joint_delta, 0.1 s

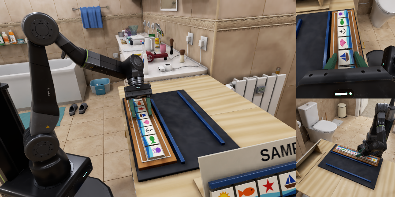R joints -52 23 96 -39 83 126, 440 172 40, 33 -60 -73, -88 -47 0, 56. Torso joints 208. Base. Camera 663 -418 430, -28 85 -45, 96 28 -6

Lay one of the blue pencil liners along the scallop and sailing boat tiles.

R500493488501515488500 B500500500
